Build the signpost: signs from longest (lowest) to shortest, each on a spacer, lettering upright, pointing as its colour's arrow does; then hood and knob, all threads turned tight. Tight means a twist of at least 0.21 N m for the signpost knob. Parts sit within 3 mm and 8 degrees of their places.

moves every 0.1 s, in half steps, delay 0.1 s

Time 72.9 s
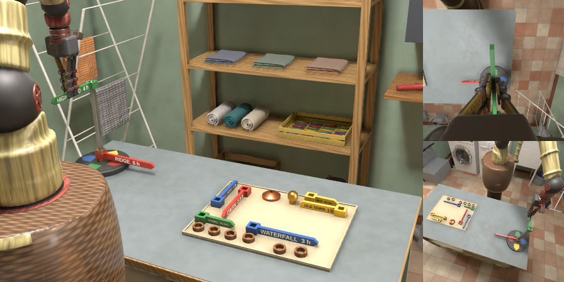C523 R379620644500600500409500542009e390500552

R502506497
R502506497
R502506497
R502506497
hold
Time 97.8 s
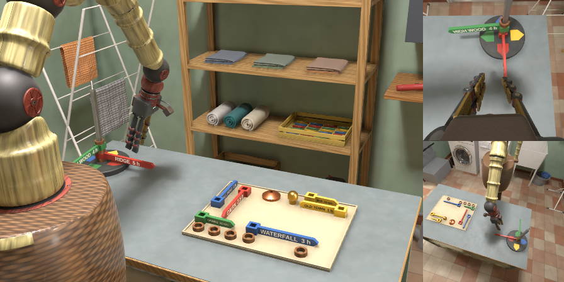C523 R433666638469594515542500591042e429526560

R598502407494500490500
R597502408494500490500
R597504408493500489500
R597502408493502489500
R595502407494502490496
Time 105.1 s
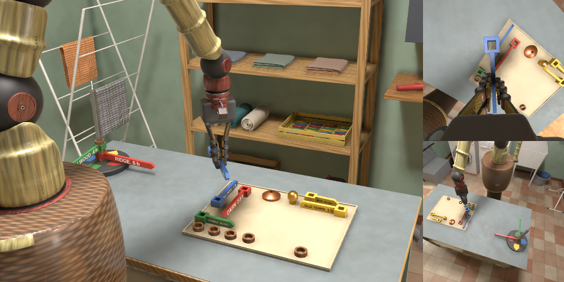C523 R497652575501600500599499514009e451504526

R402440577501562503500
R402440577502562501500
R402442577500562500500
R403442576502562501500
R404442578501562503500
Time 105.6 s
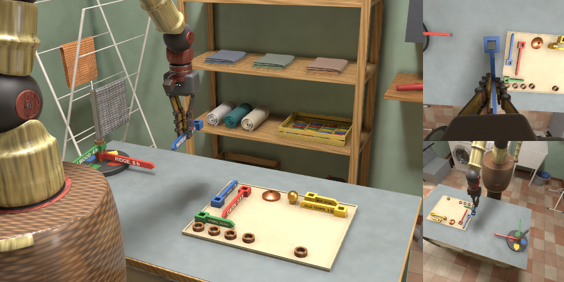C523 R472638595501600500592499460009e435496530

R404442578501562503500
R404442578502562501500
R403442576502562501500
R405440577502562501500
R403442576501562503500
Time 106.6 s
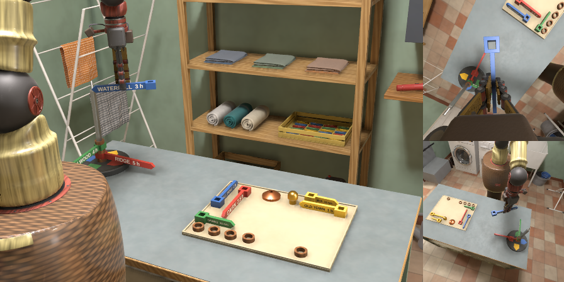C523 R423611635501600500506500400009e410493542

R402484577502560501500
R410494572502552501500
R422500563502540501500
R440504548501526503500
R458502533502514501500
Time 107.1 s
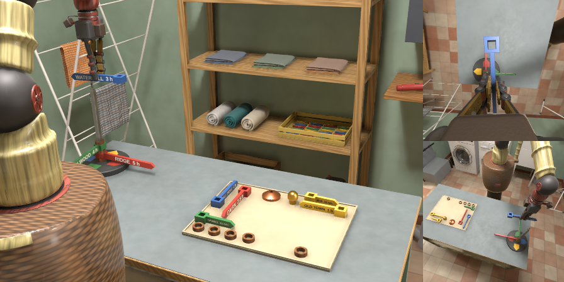C523 R399610654501600499462500407009e400501554

R476500518502506501500
R486498508
hold
R501496498502500501500
hold
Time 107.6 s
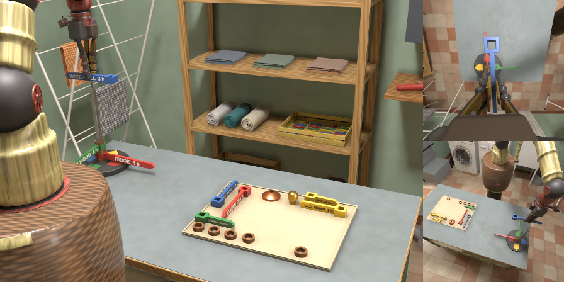C523 R394610658500600500458500409009e397506559

hold
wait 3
R505496496
hold
hold
hold
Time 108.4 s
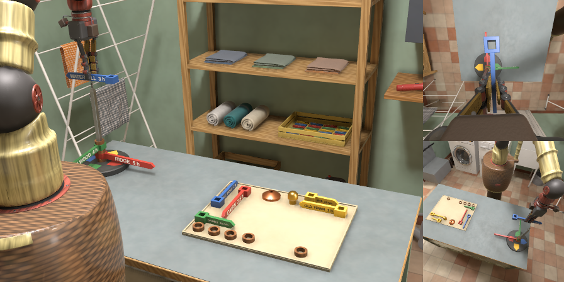C523 R394610658500600500458500409009e397505558

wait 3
R492496507
R476498521
R455500541
R439504557
R430502566
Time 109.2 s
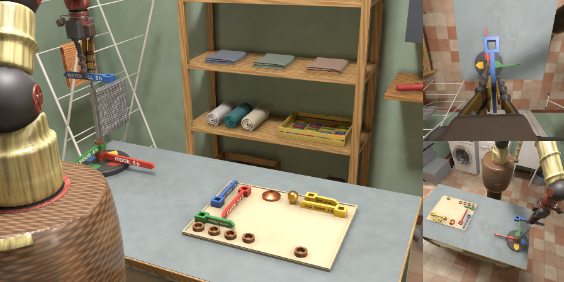C523 R390610663500600500458500409009e395510562

R432504562
R444508553
R457514538
R476524521
R493532505
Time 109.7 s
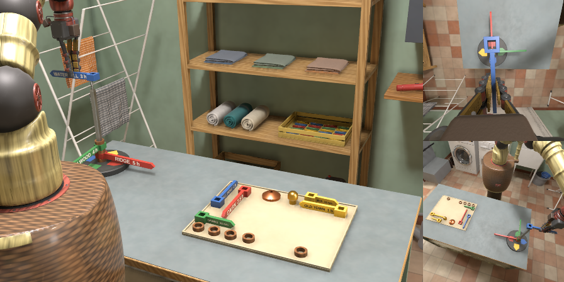C523 R373614679500600499458500409009e387528574

R502530497
R503520495
hold
R500500496
hold
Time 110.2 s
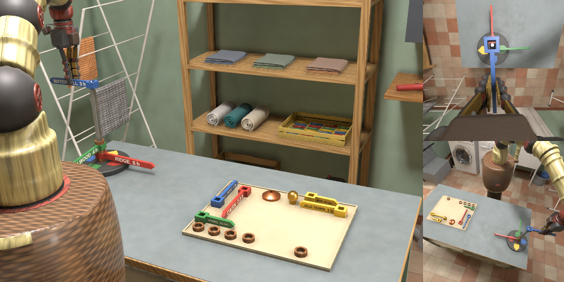C523 R372620680500600500458500409009e386532576

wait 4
R503496495
hold
hold
R501496494
R501500494
R501504494
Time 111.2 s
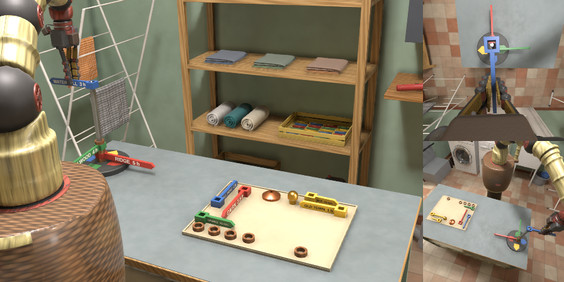C523 R372620680500600500458500409009e386532576

R503508495
R503508495
R503508495
R501504494
hold
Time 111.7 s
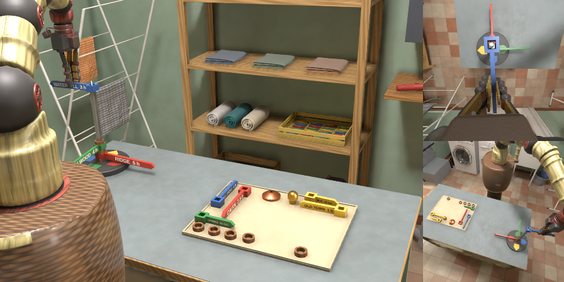C523 R372623680500600500458500409009e386533576

hold
hold
R503502495
R502510497
R503530495
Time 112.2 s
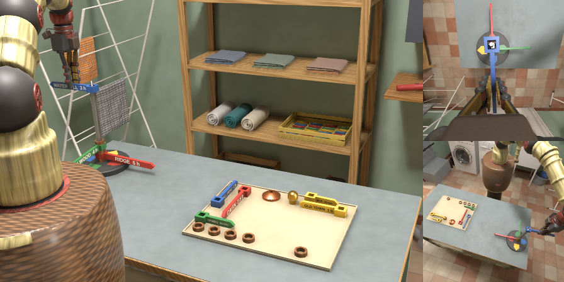C523 R372624680500600500458500409009e386533576

R503550495
R503570495
R503580495
R503584495
R503584495
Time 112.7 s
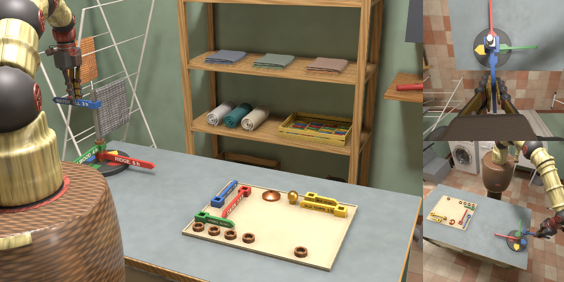C523 R372641680500600500458500409009e386540578

R503586495
R503584495
R503578495
R503568495
R503550495
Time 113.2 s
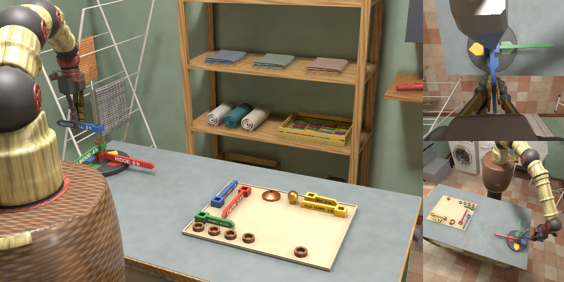C523 R372663680500600500458500409009e385553581

R503532495
R503516495
R503506495
hold
hold
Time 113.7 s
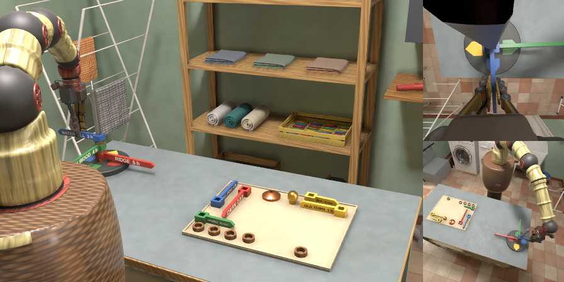C523 R372670680500600500458500409009e385559582

R503498495500500500521
hold
hold
hold
hold
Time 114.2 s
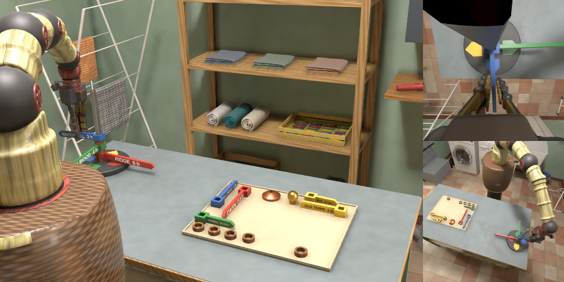C523 R372670680501600500458500409017e385559582

hold
hold
hold
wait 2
R503486495
R502472492
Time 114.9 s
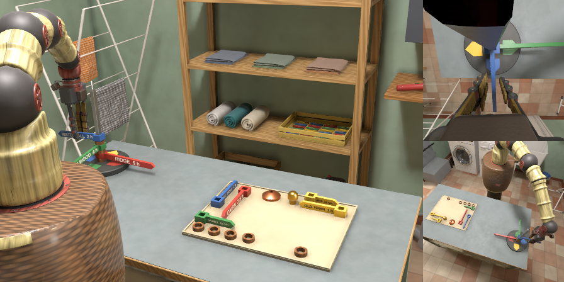C523 R372670680500600500458500409030e385559582

R499458481500498500500
R496450463500494500500
R491454435500488500500
R488462412500484500503
R488478389499480502500
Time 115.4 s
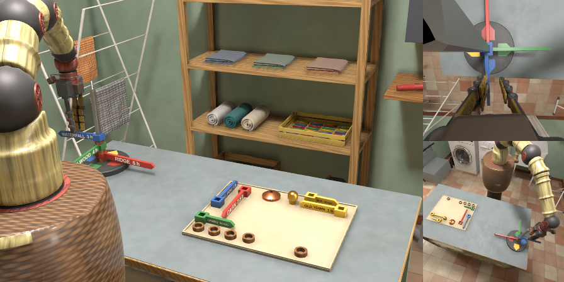C523 R371661673500600501462501408030e385545578

R488490377499478502500
R494500367497476501500
R500502368498474499503
R517502371498472499500
R535502375497472501500
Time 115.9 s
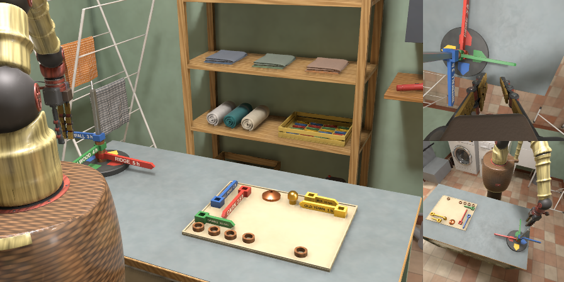C523 R369660642500600501481501402034e383521563

R557502382497470501500
R572504392497470501500
R588504403498472499503
R600504412498474499500
R607504423498474499500
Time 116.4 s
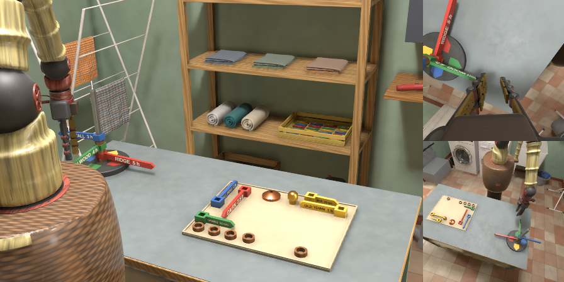C523 R383661614500600501507501400037e391508550

R613504429498474499500
R619504435498474499500
R619502437498476499500
R620504440498476499503
R620504440499476497500
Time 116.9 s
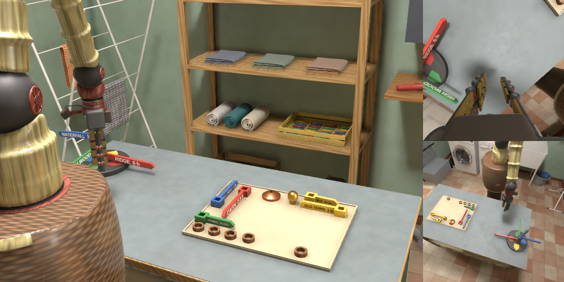C523 R412663596499600501530501404037e407503543

R620504440499476497500
R620504440499476497500
R619504437498476499500
R621504438499476497500
R622504441499476497500
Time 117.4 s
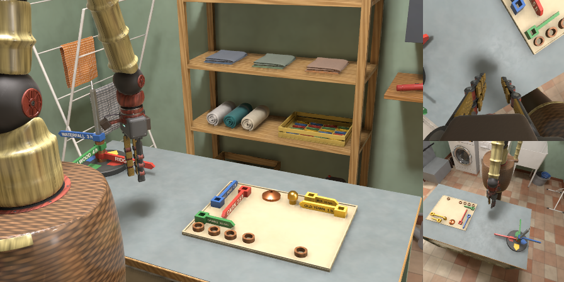C523 R442665580499600500549501413040e425502536

R620504440499474497500
R620504440499476497500
R620504440499476497503
R622504441499476497500
R622504441499476497504
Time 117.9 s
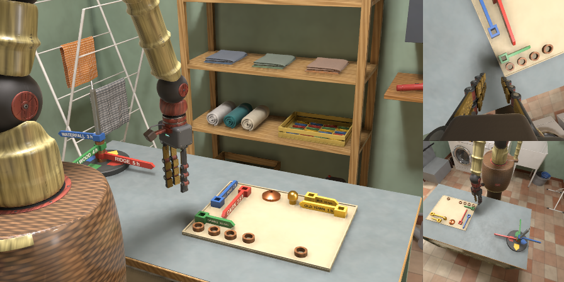C523 R472667565499600501567501426040e443504528

R620504440499476497500
R617502441499476497504
R617502441499476497500
R620504440499476497500
R620506440499476497500
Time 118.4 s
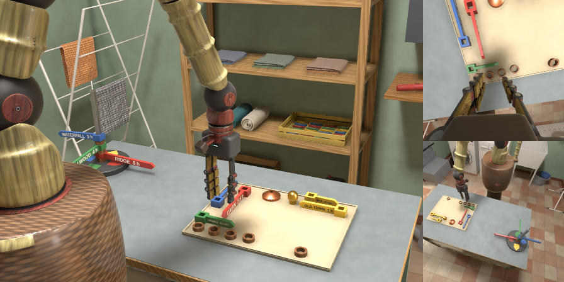C523 R503668550499600501582501442045e460509518

R618506439499476497500
R611510440499478497500
R606514441499482497500
R593522443497488498500
R583528444498492496500
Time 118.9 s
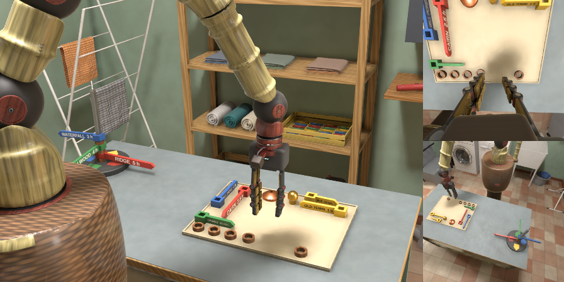C523 R532672534499600501592502460045e476518508

R566532450499496497500
R553528457
R536520470
R521512480
R509504489
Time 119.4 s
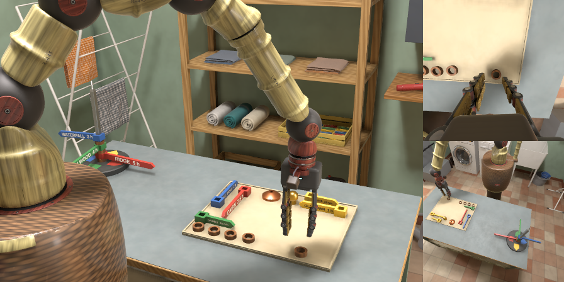C523 R548679523499600500593501463045e486528502

hold
hold
hold
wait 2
R495498501
hold
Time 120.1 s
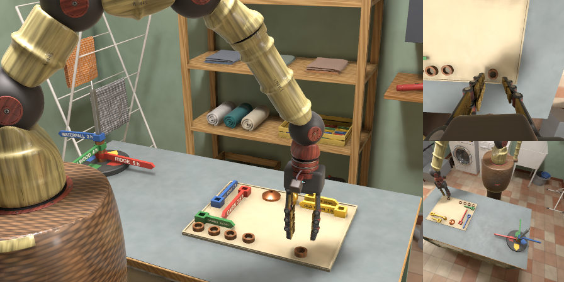C523 R550680521500600500593500463045e487529502

R495496501
hold
hold
hold
R498504499
R500514500
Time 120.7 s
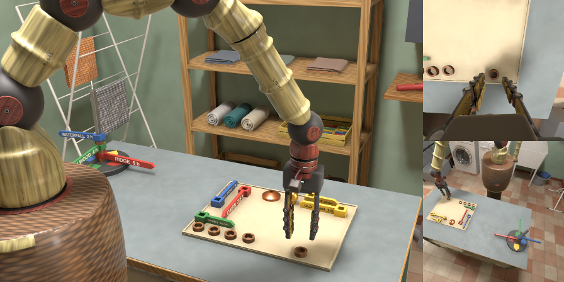C523 R549680522500600500593500463045e487529502

R499528502
R501540503
R499544502
R498540499
R497526498
